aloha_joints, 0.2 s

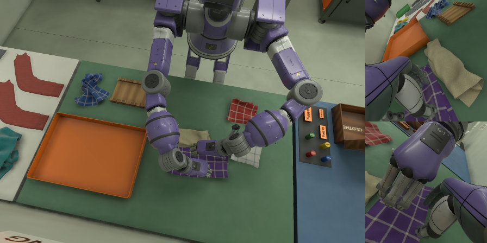R joints 105 3 -77 33 108 -72 -73, 619 34 66, 0 0 -100, -7 100 0, 48, tips 15 16 125, 21 78 126, 4 78 125, -13 78 122. L joints 115 36 -103 85 117 -47 -50, 534 51 66, 0 0 -100, -8 100 0, 48, tips 15 -15 125, 21 -78 125, 4 -78 125, -12 -79 122. Torso joints 399. Base. Camera 780 -17 971, -37 -5 -93, -19 98 2
[2.011, 0.622, -1.799, 1.488, 2.046, -0.817, -0.875, 0.50, 0.015, -0.015, 0.125, 0.021, -0.078, 0.125, 0.004, -0.078, 0.125, -0.012, -0.079, 0.122, 1.834, 0.060, -1.339, 0.578, 1.878, -1.250, -1.271, 0.50, 0.015, 0.016, 0.125, 0.021, 0.078, 0.126, 0.004, 0.078, 0.125, -0.013, 0.078, 0.122, 0.399, 0.000, 0.000, 0.000]

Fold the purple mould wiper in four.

[2.006, 0.616, -1.796, 1.481, 2.047, -0.822, -0.885, 0.50, 0.015, -0.015, 0.124, 0.021, -0.078, 0.125, 0.004, -0.078, 0.125, -0.012, -0.079, 0.122, 1.833, 0.055, -1.339, 0.573, 1.875, -1.246, -1.272, 0.50, 0.015, 0.016, 0.125, 0.021, 0.079, 0.125, 0.004, 0.079, 0.125, -0.013, 0.078, 0.122, 0.399, 0.000, 0.000, 0.000]
